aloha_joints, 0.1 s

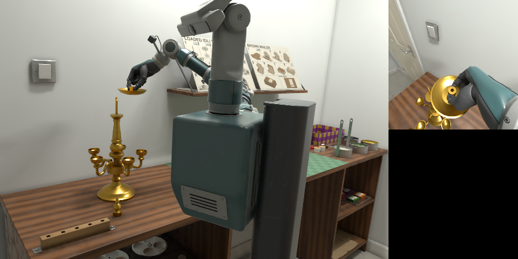R joints 113 65 -82 74 105 -75 29, 604 -333 425, 5 52 -86, 100 -10 0, 7, tips 14 32 123, 15 62 124, 6 45 62, -10 42 56, -22 41 51. Torso joints 678. Base. Camera -235 632 534, 48 -85 -21, -86 -50 5
[1.972, 1.127, -1.432, 1.296, 1.839, -1.309, 0.508, 0.07, 0.014, 0.032, 0.123, 0.015, 0.062, 0.124, 0.006, 0.045, 0.062, -0.010, 0.042, 0.056, -0.022, 0.041, 0.051, 0.678, 0.000, 0.000, 0.000]

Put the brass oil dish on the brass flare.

[1.970, 1.120, -1.430, 1.323, 1.827, -1.300, 0.542, 0.00, 0.017, 0.054, 0.115, 0.019, 0.041, 0.116, 0.006, 0.045, 0.062, -0.011, 0.042, 0.057, -0.021, 0.041, 0.051, 0.678, 0.000, 0.000, 0.000]
